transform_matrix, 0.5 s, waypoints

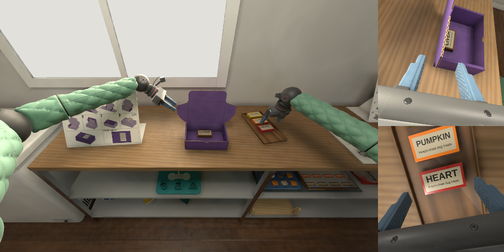R 861 -497 908, 25 4 -97, 18 -98 0, 102. L 869 85 1011, -4 -77 -64, -100 2 4, 50. Base. Head 0 40. Camera 150 -2 1479, 76 0 -65, 0 -100 0
right matrix: 0.951 0.175 0.255 0.861 0.169 -0.985 0.045 -0.497 0.259 0.001 -0.966 0.908; gripper: 0.102
left matrix: 0.021 -0.999 -0.038 0.869 -0.642 0.016 -0.767 0.085 0.767 0.041 -0.641 1.011; gripper: 0.050
base: 0.000 0.000 0.000
head: -0.001 0.699

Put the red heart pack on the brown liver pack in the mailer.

right matrix: 0.950 0.189 0.250 0.871 0.185 -0.982 0.042 -0.496 0.254 0.006 -0.967 0.849
left matrix: 0.021 -0.999 -0.038 0.870 -0.642 0.016 -0.766 0.084 0.766 0.041 -0.641 1.011
head: 0.002 0.699
